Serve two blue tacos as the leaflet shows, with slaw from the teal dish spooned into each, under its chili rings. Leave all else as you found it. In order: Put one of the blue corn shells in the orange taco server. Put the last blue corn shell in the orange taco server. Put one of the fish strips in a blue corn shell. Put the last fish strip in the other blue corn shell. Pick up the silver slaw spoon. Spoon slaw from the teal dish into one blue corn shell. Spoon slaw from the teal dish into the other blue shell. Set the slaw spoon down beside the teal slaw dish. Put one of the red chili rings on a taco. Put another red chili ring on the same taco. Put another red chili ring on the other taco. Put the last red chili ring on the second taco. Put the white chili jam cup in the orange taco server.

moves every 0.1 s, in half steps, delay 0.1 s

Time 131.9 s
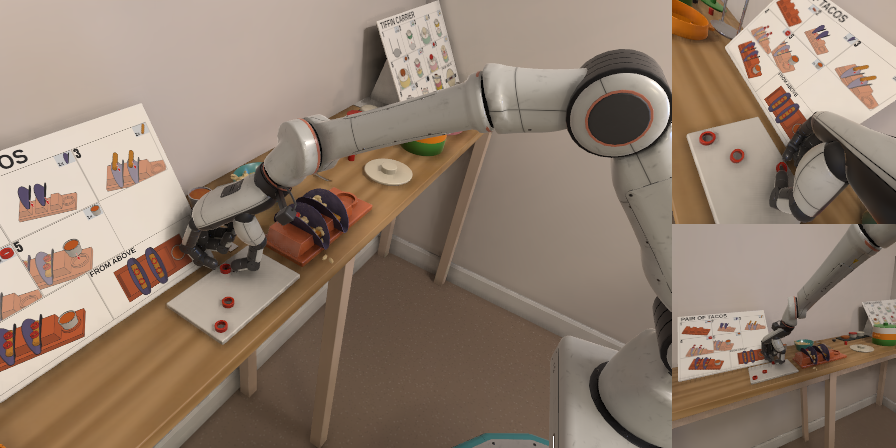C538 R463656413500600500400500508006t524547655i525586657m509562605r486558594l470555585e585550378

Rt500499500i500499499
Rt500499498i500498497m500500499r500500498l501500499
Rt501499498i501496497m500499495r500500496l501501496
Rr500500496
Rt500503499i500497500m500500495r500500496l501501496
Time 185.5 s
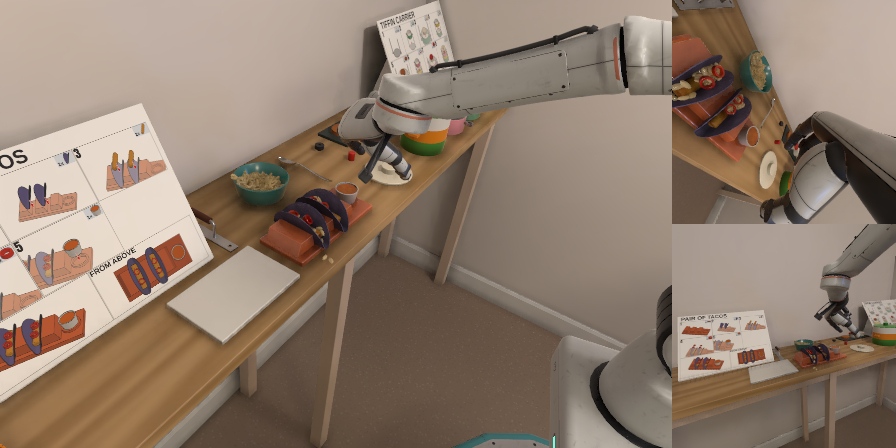C538 R535624467546577545430499571067t521506676i521627678m509562605r486557594l470556585e615533369

hold
hold
hold
hold
hold
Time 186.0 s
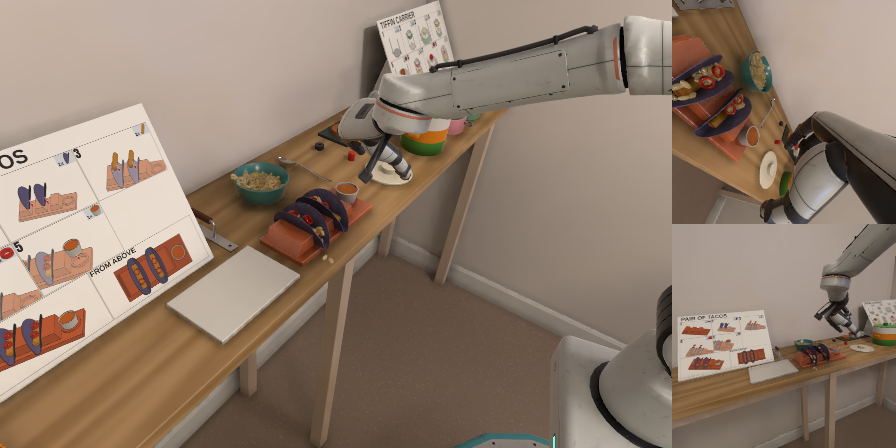C538 R535624467546577545430499571067t521506676i521627678m509562605r486557594l470556585e615533369

hold
hold
hold
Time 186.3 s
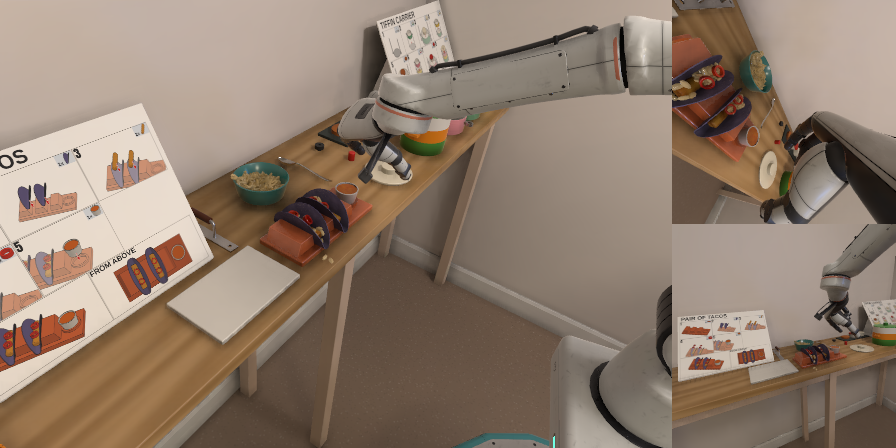C538 R535624467546577545430499571067t521506676i521627678m509562605r486557594l470556585e615533369

hold
hold
hold
hold
hold
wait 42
done
